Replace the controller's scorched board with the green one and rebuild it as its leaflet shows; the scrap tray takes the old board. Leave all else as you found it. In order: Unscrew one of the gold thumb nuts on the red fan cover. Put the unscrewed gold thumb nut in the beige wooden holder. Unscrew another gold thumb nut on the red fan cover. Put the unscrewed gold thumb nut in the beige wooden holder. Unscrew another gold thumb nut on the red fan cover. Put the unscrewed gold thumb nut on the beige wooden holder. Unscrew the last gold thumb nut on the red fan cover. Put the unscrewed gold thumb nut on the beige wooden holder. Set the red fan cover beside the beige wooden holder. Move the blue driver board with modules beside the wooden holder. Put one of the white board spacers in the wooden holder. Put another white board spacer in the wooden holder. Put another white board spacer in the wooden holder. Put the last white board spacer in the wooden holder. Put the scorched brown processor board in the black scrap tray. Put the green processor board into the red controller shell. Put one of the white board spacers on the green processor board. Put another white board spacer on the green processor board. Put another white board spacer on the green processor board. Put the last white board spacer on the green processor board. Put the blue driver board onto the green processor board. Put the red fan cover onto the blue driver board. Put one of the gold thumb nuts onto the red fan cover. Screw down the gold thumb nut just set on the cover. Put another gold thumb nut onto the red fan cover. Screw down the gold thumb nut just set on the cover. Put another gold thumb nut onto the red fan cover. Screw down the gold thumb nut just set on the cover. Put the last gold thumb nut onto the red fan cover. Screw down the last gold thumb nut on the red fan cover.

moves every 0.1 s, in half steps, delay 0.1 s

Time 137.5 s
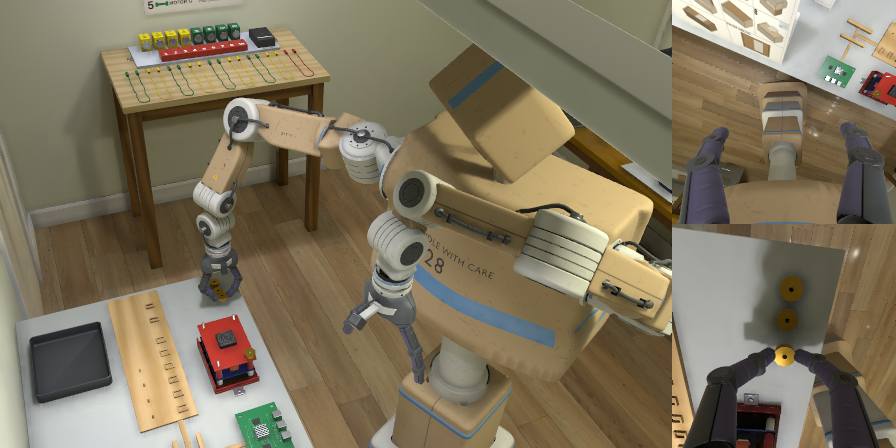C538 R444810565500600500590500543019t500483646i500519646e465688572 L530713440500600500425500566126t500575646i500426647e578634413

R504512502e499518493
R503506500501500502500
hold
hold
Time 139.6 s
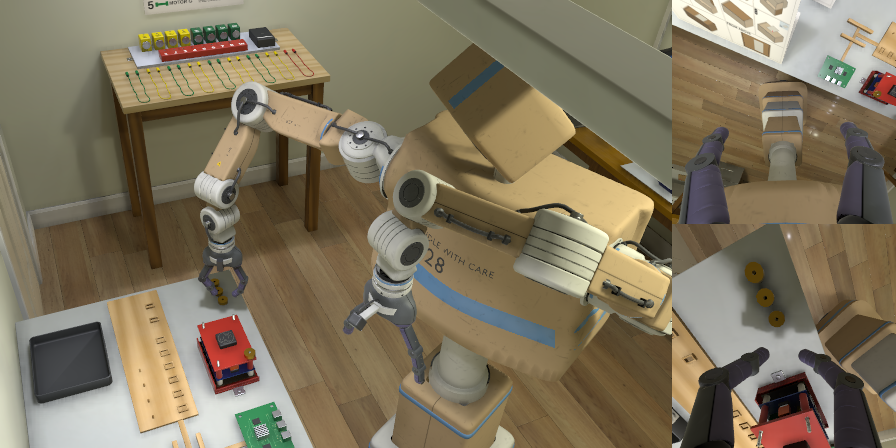C538 R448795554499600500598501480033t500475646i500525647e470680580 L530713440500600500425500566126t500575646i500426647e578634413

R528440441499596498500
R530456434500594497500
R533474428500594497500
R535488421500594500500
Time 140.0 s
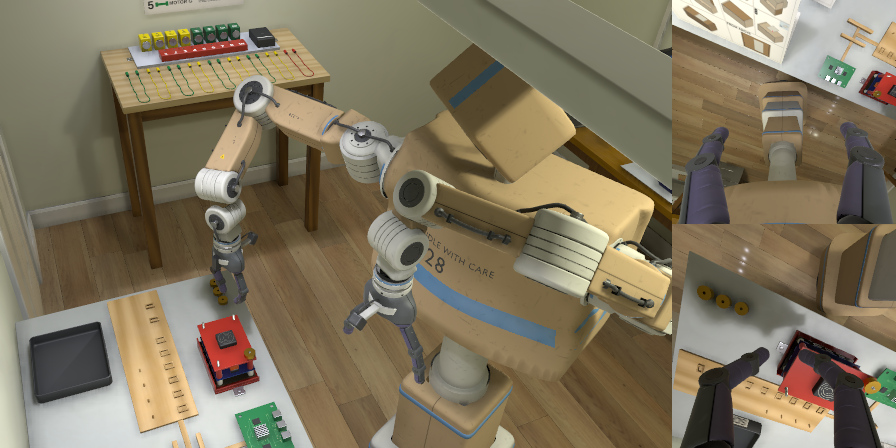C538 R454785540500600500560500420033t500475646i500525647e469680578 L530713440500600500425500566126t500575646i500426647e578634413

R536494417500596500500
R536496417499596498500
R538498419499594498500e462518430
R539498417500598500500e463518421
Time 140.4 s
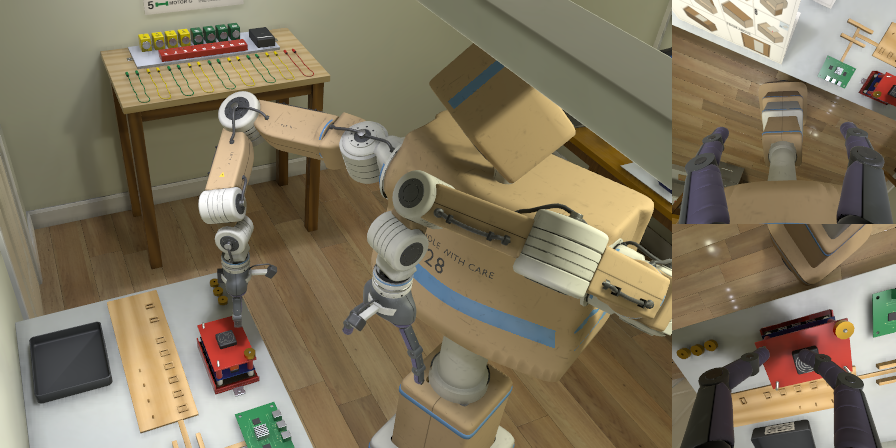C538 R461785521500600500493500400033t500475646i500525647e461685566 L530713440500600500425500566126t500575646i500426647e578634413

R535496421500594500500e471522424
R531502435499578498500e480520435
R523508453500558500500
R513516475500532500500
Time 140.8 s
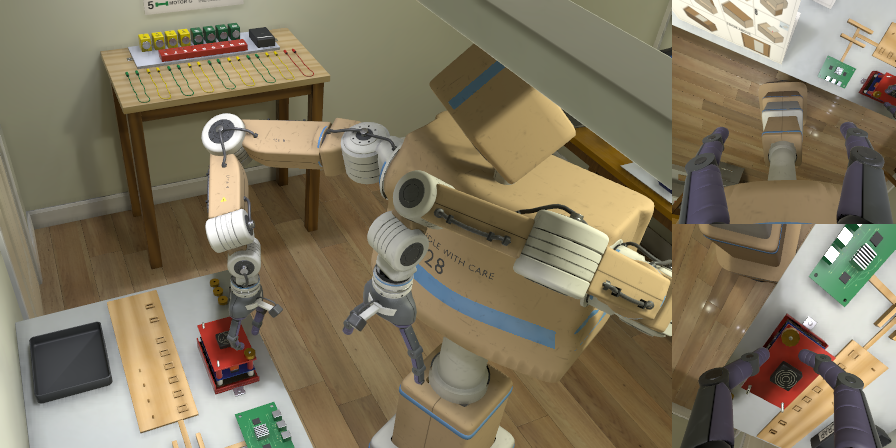C538 R467786507500600500438500421033t500475646i500525647e456689551 L530713440500600500425500566126t500575646i500426647e578634413

R506522492
R504526499
R503524500
R504512502
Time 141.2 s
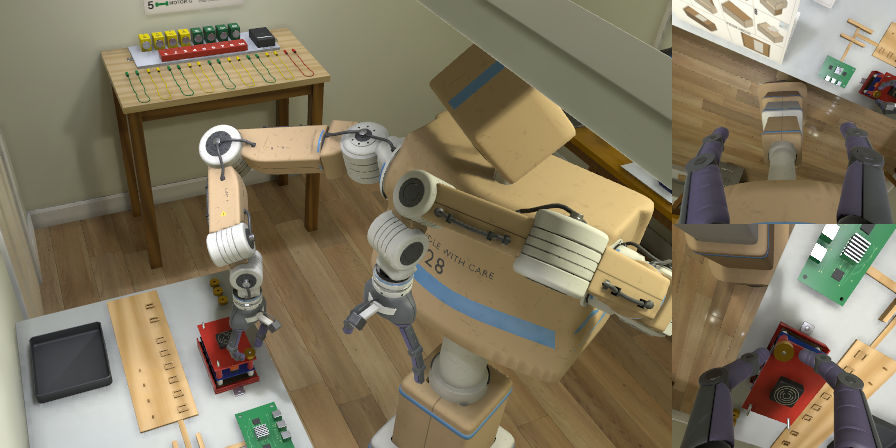C538 R468792506500600500435501424033t500475646i500525647e456692549 L530713440500600500425500566126t500575646i500426647e578634413

R503502500
hold
hold
Rt500505500i500495500
hold
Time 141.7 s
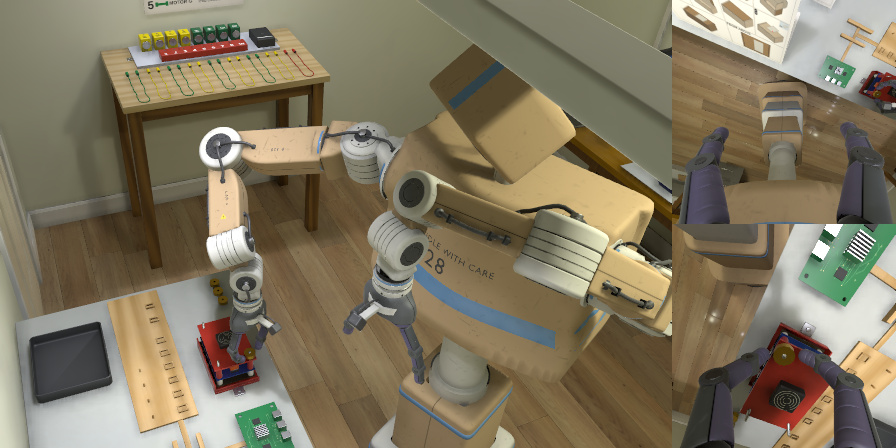C538 R468793506500600500435500424032t500476646i500524647e456693549 L530713440500600500425500566126t500575646i500426647e578634413

Rt500505500i500495500
Rt500505500i500495500
Rt500505500i500495500
Rt500501500i500499500
Rt500504498i500493497
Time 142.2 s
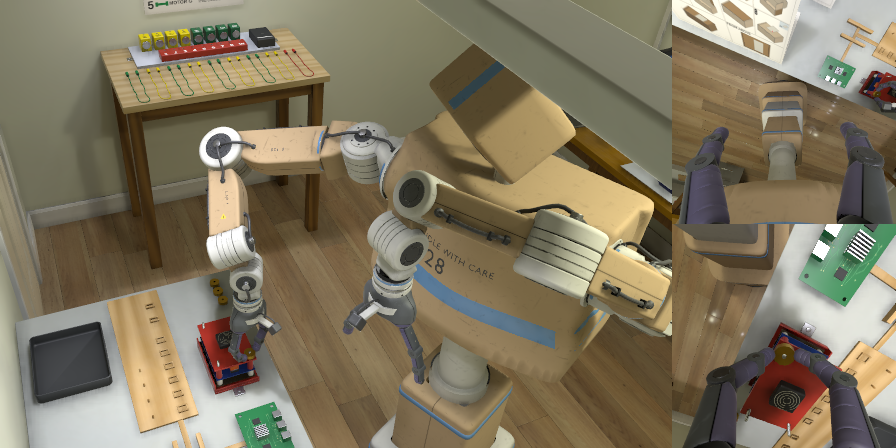C538 R468793506500600500435500424021t500481646i500519647e456692549 L530713440500600500425500566126t500575646i500426647e578634413

Rt500508497i500487495
R503496500500494500500t500511495i500483493
R503496500500456500500
R503496500500416500500t500511496
R504496499500398500500
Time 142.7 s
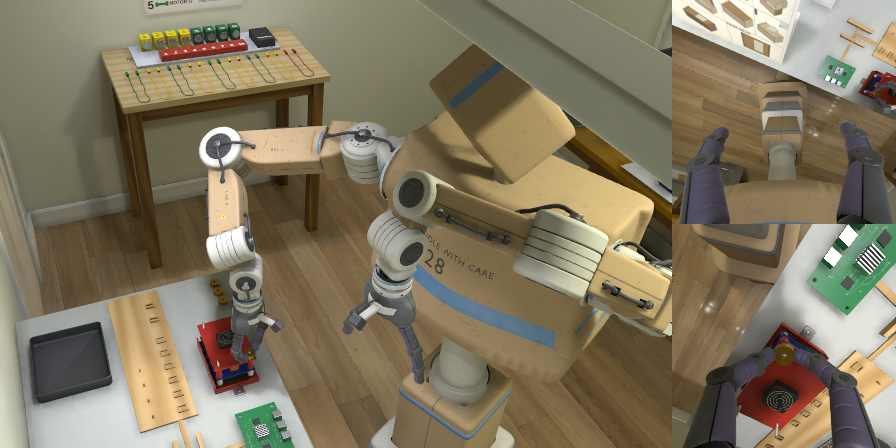C538 R468793506500600500464500407019t500482646i500518646e456692549 L530713440500600500425500566126t500575646i500426647e578634413

R504496499500396500500e496492493
R503496500500392500500
R503496500500394500500
R504496499500396500500
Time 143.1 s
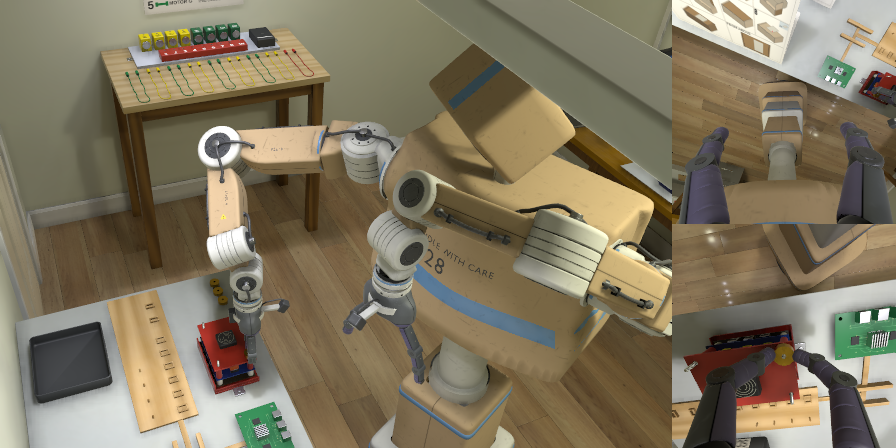C538 R468793506500600500542500409019t500482646i500517646e455691548 L530713440500600500425500566126t500575646i500426647e578634413

R504496499500396500500
R504496499500394500500e496492495
R504496499500396500500
R504496499500396500500
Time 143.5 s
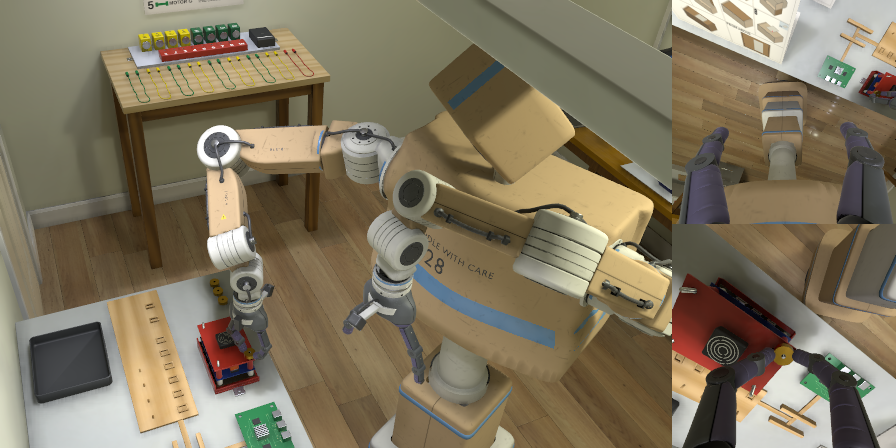C538 R468793506500600500594500466019t500482646i500517646e455690547 L530713440500600500425500566126t500575646i500426647e578634413

R506496500500394500500
R506496500500396500500e496488493
R506496500500394500500
R504496499500392500500
